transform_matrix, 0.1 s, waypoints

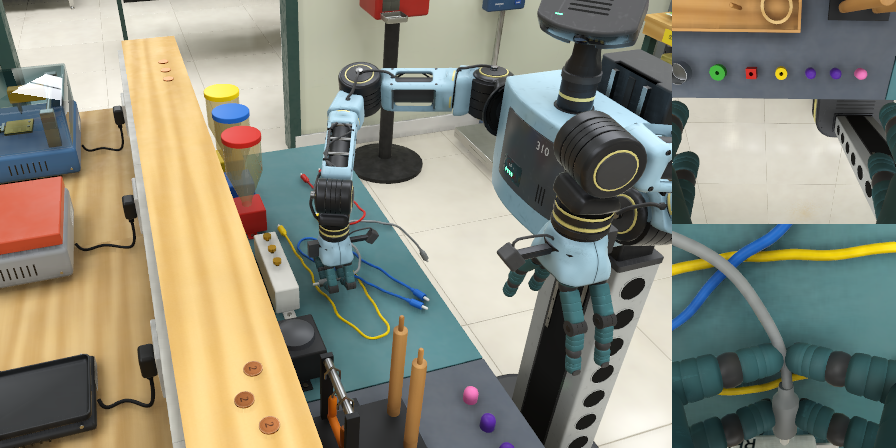R 459 -106 819, 0 1 -100, 1 100 1, 0, tips 19 -8 107, 19 8 108, -19 12 107, -19 -11 107. L 360 415 1167, 0 0 -100, 0 -100 0, 112, tips 19 66 131, 19 -66 131, -19 -66 131, -19 66 131. Base. Camera 781 863 1690, -26 -78 -57, -95 31 1
right matrix: -1.000 0.011 -0.001 0.459 0.011 1.000 0.005 -0.106 0.001 0.005 -1.000 0.819; gripper: 0.000; thumb: 0.019 -0.008 0.107; index: 0.019 0.008 0.108; middle: -0.019 0.012 0.107; ring: -0.019 -0.011 0.107
left matrix: 1.000 0.000 -0.002 0.360 0.000 -1.000 -0.002 0.415 -0.002 0.002 -1.000 1.167; gripper: 0.112; thumb: 0.019 0.066 0.131; index: 0.019 -0.066 0.131; middle: -0.019 -0.066 0.131; ring: -0.019 0.066 0.131
base: 0.000 0.000 0.000

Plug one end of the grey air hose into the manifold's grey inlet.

right matrix: -1.000 0.003 -0.001 0.479 0.003 1.000 0.002 -0.108 0.001 0.002 -1.000 0.819; thumb: 0.019 0.006 0.094; index: 0.019 -0.013 0.085; middle: -0.019 -0.009 0.086; ring: -0.019 0.009 0.086
left matrix: 1.000 0.000 -0.001 0.360 0.000 -1.000 -0.001 0.415 -0.001 0.001 -1.000 1.166
base: 0.000 0.001 0.001
